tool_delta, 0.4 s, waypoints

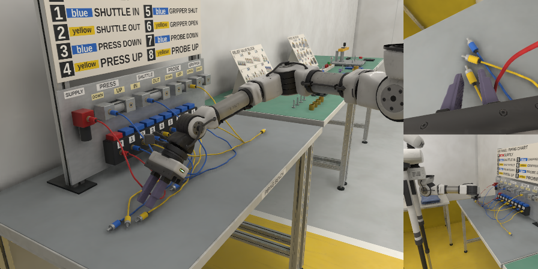R -151 443 767, -52 71 -48, -67 1 74, 26. Base. Camera 488, -1 33 94, 100 3 0

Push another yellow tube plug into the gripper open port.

R489498528499500501500
